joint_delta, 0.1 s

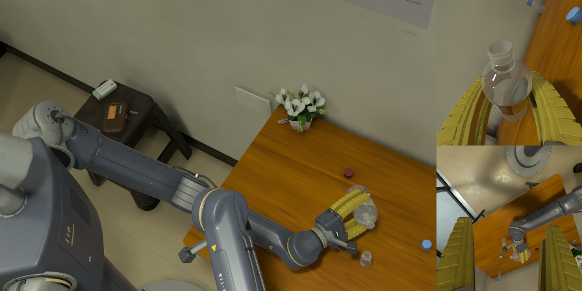R joints 96 35 -80 127 -119 121 -136, 429 -124 1136, 0 0 -100, -15 99 0, 110. L joints 36 -5 -47 56 -43 -76 -127, 796 56 851, 91 40 -9, 13 -48 -87, 60. Camera 502 -561 2272, -5 54 -84, 97 -16 -16

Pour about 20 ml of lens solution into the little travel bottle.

L503506458507510522425493
